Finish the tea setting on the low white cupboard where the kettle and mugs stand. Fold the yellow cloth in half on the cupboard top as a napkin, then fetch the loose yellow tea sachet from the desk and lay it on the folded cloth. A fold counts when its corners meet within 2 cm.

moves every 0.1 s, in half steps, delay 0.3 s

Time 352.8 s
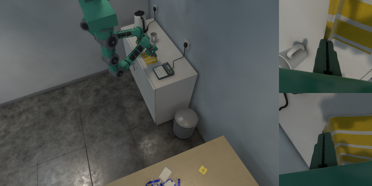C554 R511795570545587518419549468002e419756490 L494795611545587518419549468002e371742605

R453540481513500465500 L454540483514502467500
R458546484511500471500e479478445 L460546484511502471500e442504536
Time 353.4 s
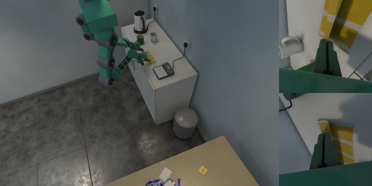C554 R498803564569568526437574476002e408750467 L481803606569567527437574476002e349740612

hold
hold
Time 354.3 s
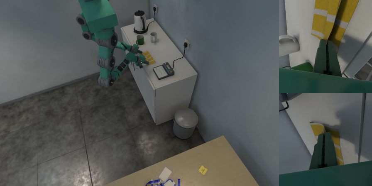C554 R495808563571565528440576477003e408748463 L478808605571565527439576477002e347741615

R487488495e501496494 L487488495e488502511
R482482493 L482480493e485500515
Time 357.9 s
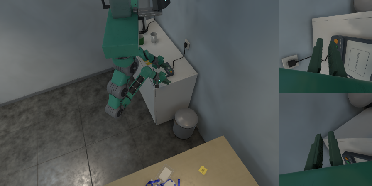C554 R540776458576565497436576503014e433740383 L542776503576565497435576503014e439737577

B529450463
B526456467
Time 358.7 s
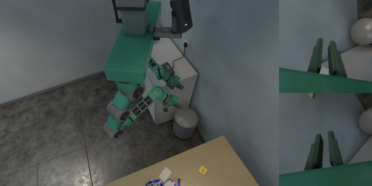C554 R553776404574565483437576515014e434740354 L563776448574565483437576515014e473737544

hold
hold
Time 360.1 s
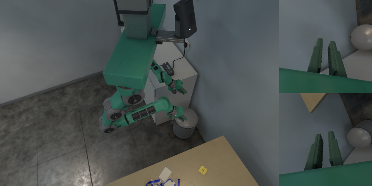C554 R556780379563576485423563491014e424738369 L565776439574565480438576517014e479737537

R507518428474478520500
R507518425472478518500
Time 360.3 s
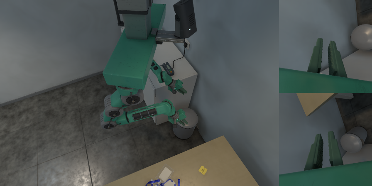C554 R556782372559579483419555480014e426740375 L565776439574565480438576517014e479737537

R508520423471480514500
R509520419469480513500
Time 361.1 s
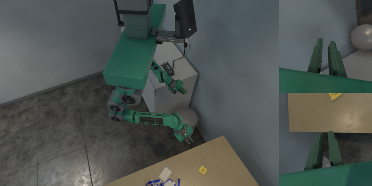C554 R560790342549580467422525443014e437745387 L565776439574565480438576517014e479737537

R517546434467486497500
R516544447472488496500
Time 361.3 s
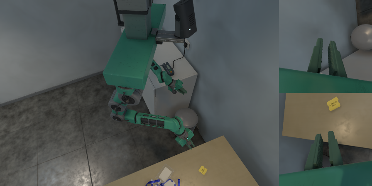C554 R562793332550576459426513434014e441747388 L565776439574565480438576517014e479737537

R511542467483494495500
R509536481493498496500
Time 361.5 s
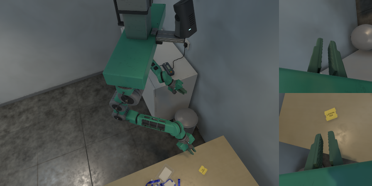C554 R564798324553571454430506429014e444748389 L565776439574565480438576517014e479737537

R504522493
hold
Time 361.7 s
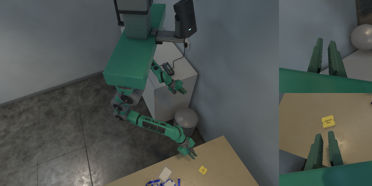C554 R566802319556566450433500426014e445749390 L565776439574565480438576517014e479737537

hold
R501500501
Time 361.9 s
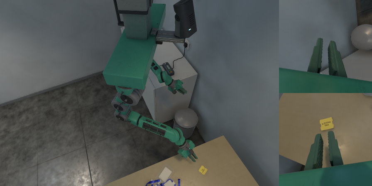C554 R567806318557564449433500426014e446750390 L565776439574565480438576517014e479737537

hold
R510506493
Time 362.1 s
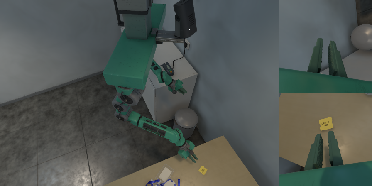C554 R567806318557564449433500426014e446749390 L565776439574565480438576517014e479737537

R523514478
R541522461
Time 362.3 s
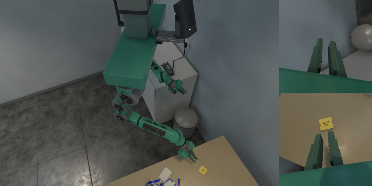C554 R567806318557564449433500426014e446750389 L565776439574565480438576517014e479737537

R555530452
R552536453
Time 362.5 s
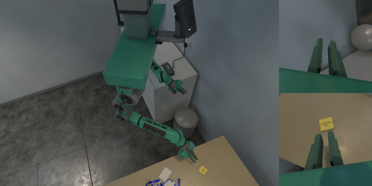C554 R568807317557564449433500426014e447750389 L565776439574565480438576517014e479737537

R546542458
R534542469
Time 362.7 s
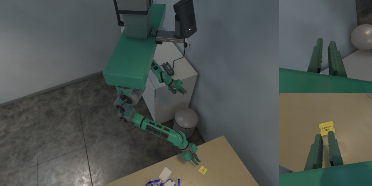C554 R574810311557564449433500426014e455752386 L565776439574565480438576517014e479737537

R520538481
R508528491
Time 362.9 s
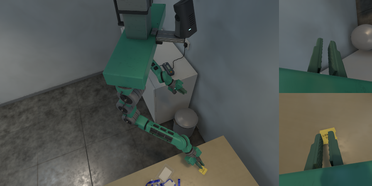C554 R579815307557564449433500426014e462754383 L565776439574565480438576517014e479737537

R501520499
R500508500
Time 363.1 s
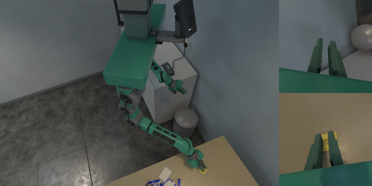C554 R582817305557564449433500426014e464754382 L565776439574565480438576517014e479737537

R500504500
R500504500
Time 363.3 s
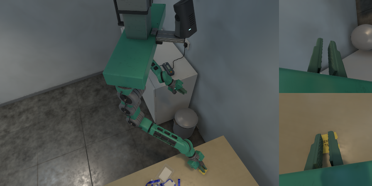C554 R582821304557564449433500426014e466754381 L565776439574565480438576517014e479737537

R500504500
R500504500
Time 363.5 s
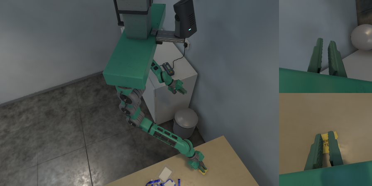C554 R582821304557564449433500426014e466754380 L565776439574565480438576517014e479737537

R500504500
R500504500
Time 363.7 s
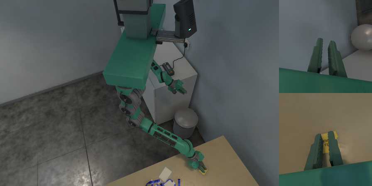C554 R582822304557564449433500426014e466754380 L565776439574565480438576517014e479737537

hold
hold
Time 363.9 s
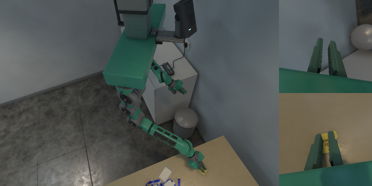C554 R582822304557564449433500426014e467754380 L565776439574565480438576517014e479737537

hold
R500502500
R500504500
hold
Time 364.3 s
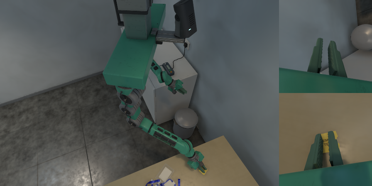C554 R582822304557564449433500426013e467754380 L565776439574565480438576517014e479737537

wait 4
R497504506500502500500
R494504516500506500500
R488504527500512500500
R482506538501516501500
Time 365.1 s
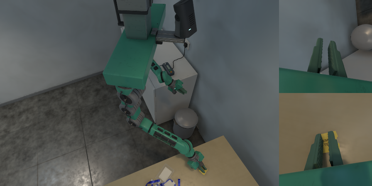C554 R582822304557564448433500426014e466754380 L565776439574565480438576517014e479737537

R479506546501520501500
R477506552501524501500
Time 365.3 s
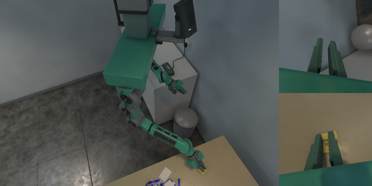C554 R581822307555564446430500429014e465754381 L565776439574565480438576517014e479737537

R474506555500524500500
R473506556500524500500
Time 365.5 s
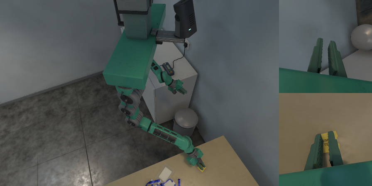C554 R580822311551564443426500433014e463754381 L565776439574565480438576517014e479737537

R473506556501526501500
R473506556501526501500
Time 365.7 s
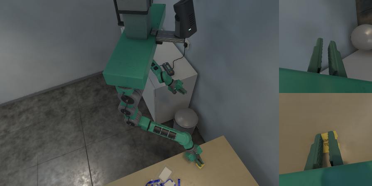C554 R577822316546564439420500440014e461754381 L565776439574565480438576517014e479737537

R473506556501526501500
R474506555501524501500
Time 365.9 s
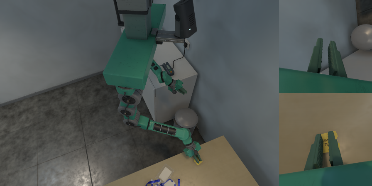C554 R575822320543564436417500445014e460754381 L565776439574565480438576517014e479737537

R477506549501520501500
R479506543501514501500
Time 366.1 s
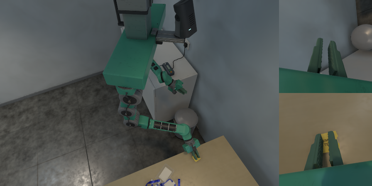C554 R572822327535564431411500455014e460754379 L565776439574565480438576517014e479737537

R483506533501508501500
R488506525
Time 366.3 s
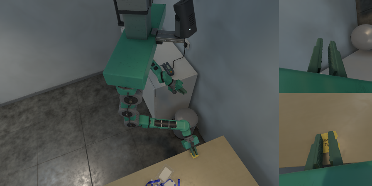C554 R570822332530564429408500461014e460754378 L565776439574565480438576517014e479737537

R492506514
hold
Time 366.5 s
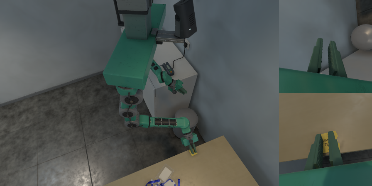C554 R568822336528564428407500464014e460754378 L565776439574565480438576517014e479737537

R496506504
hold
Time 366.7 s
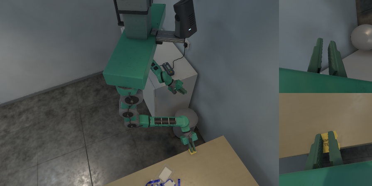C554 R568822337528564428407500464014e460754378 L565776439574565480438576517014e479737537

hold
R495494506500500503500
R492484512497498506500
R492480512491490516500
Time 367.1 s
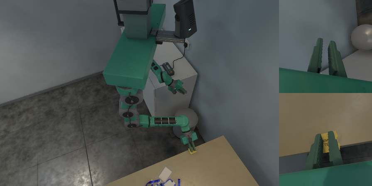C554 R568822337528564428407500464014e460754378 L565776439574565480438576517014e479737537

R493484510481480529500
R495486512475472539500
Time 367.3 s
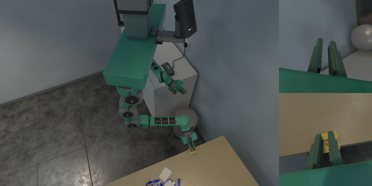C554 R567822338527564428407499464014e460754378 L565776439574565480438576517014e479737537

R494488516469470545500
R489492517468468549500
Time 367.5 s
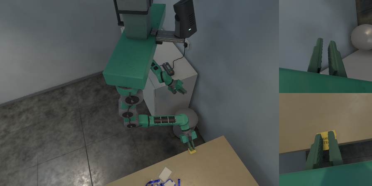C554 R566819339526563427409491460014e459754377 L565776439574565480438576517014e479737537

R489496517469468548500
R489498517469468548500
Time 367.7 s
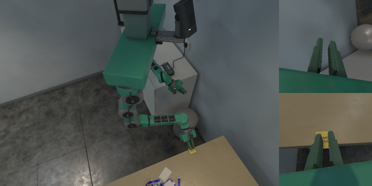C554 R566818340525560424414479454014e460754377 L565776439574565480438576517014e479737537

R491500519469468548503
R494502519469470548500
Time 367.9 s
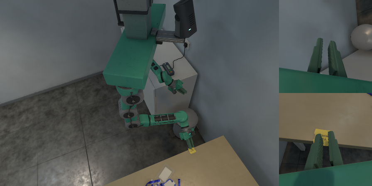C554 R565817342524554419428455448014e461754376 L565776439574565480438576517014e479737537

R494504519468470549504
R495506517468468549500
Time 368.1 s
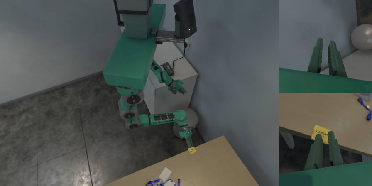C554 R564817344525550417439442446014e461754376 L565776439574565480438576517014e479737537

R496508516471468547505
R498510511472470542500
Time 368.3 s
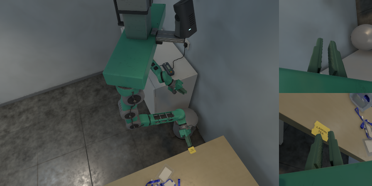C554 R563817346526544414460424449014e462754376 L565776439574565480438576517014e479737537

R499512507473474538500
R500514503481480529500
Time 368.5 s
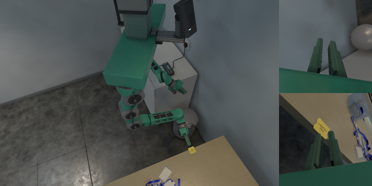C554 R563818348528540413475415453017e463754376 L565776439574565480438576517014e479737537

R501514499488488519500
R501510496493494510500
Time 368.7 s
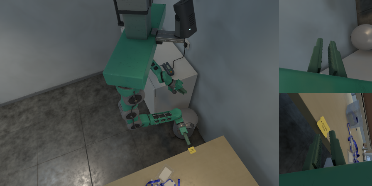C554 R562819349532535412494408461019e463754375 L565776439574565480438576517014e479737537

hold
hold
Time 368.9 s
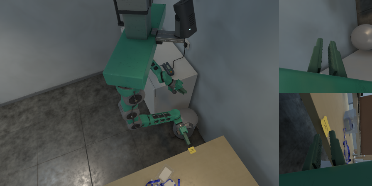C554 R562820349535532412509405469019e463754375 L565776439574565480438576517014e479737537

hold
R507502487501500499500
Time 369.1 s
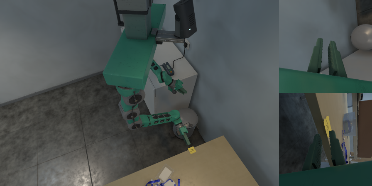C554 R562821349536531412512405472019e463754375 L565776439574565480438576517014e479737537

R513502477501500499495
R513504471
R510506477500500500481
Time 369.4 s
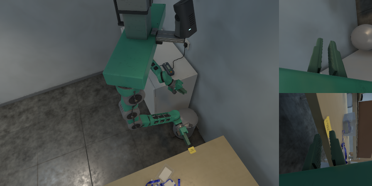C554 R562821349536531412512405471019e463754376 L565776439574565480438576517014e479737537

R506506484
R504504490
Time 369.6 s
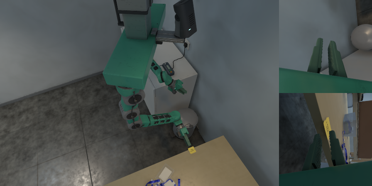C554 R564822346536531412511405471019e464754376 L565776439574565480438576517014e479737537

hold
hold
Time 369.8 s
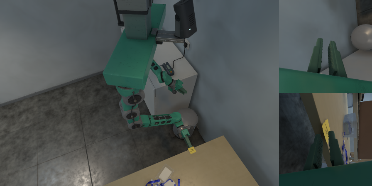C554 R565822343536531412511405471008e464754376 L565776439574565480438576517014e479737537

hold
hold
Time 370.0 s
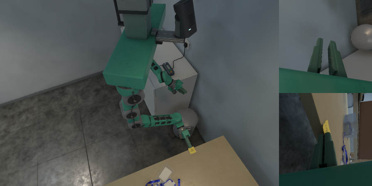C554 R565823343536531412512405471001e464754376 L565776439574565480438576517014e479737537

R500486503
R499474504501498501500
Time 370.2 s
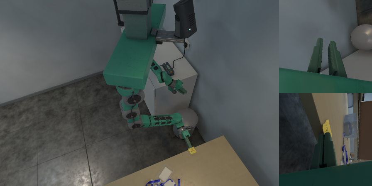C554 R565823343536531412512405471000e464754376 L565776439574565480438576517014e479737537

R500462508503488503500
R502456513506480505500
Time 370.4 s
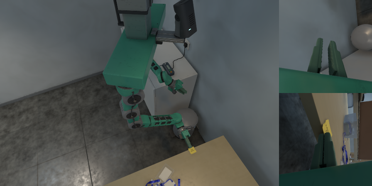C554 R565823343536531412512405471000e464754376 L565776439574565480438576517014e479737537

R504444517509472508500
R505436521510468509500
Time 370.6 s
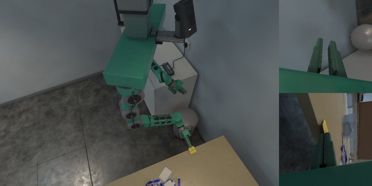C554 R565819343537532413512405470000e460754375 L565776439574565480438576517014e479737537

R507432522510464509500
R507434525509464511500
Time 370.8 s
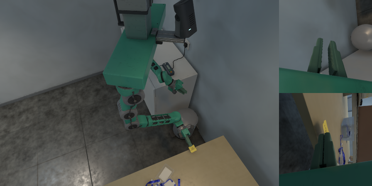C554 R565816344541534415516406470000e457753374 L565776439574565480438576517014e479737537

R510434528509464511500
R511436532510466509500
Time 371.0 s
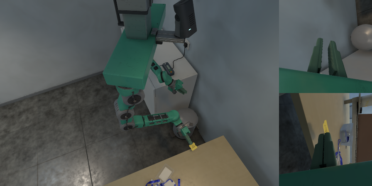C554 R566808347551540424524408468000e446750372 L565776439573565480438576517014e479737537

R514436535510466509500
R516438539510464509500
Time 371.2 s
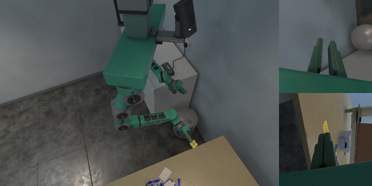C554 R566803349557543430530410469000e442748371 L565776439573565480438576517014e479737537

R523442543510464509500
R529446548510464509500
